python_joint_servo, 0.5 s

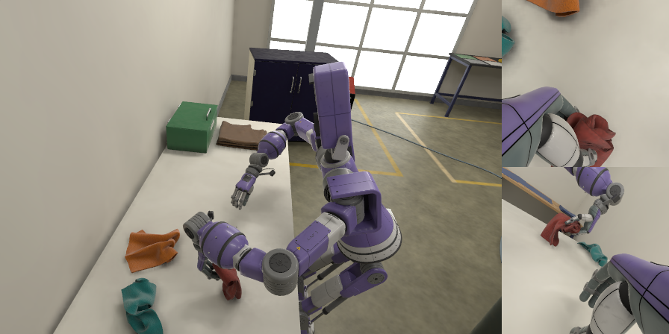R joints 96 74 -98 126 94 -16 -30, 401 -120 83, 15 31 -94, 40 85 34, 36, tips 15 21 124, 21 72 125, 4 72 125, -13 72 122. L joints 99 51 -77 90 88 -101 38, 433 251 102, -79 0 -61, -61 0 79, 10, tips 15 -36 124, 20 -61 124, 4 -60 124, -13 -59 122. Torso joints 417. Base. Camera 387 968 991, -1 -84 -54, -99 -5 9
right.servo_j([1.679, 1.289, -1.719, 2.200, 1.636, -0.272, -0.523])
right.gripper.move(0.036)
right.move_thumb(0.015, 0.021, 0.124)
right.move_index(0.021, 0.072, 0.125)
right.move_middle(0.004, 0.072, 0.125)
right.move_ring(-0.013, 0.072, 0.122)
left.servo_j([1.723, 0.892, -1.342, 1.562, 1.536, -1.756, 0.661])
left.gripper.move(0.010)
left.move_thumb(0.015, -0.036, 0.124)
left.move_index(0.020, -0.061, 0.124)
left.move_middle(0.004, -0.060, 0.124)
left.move_ring(-0.013, -0.059, 0.122)
torso.move(0.417)
base.move(0.000, 0.000, 0.000)

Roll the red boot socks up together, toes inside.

right.move_index(0.020, 0.073, 0.126)
left.servo_j([1.678, 0.824, -1.394, 1.411, 1.603, -1.833, 0.596])
left.gripper.move(0.000)
left.move_thumb(0.016, -0.049, 0.119)
left.move_index(0.020, -0.053, 0.122)
left.move_middle(0.004, -0.055, 0.124)
left.move_ring(-0.013, -0.057, 0.121)
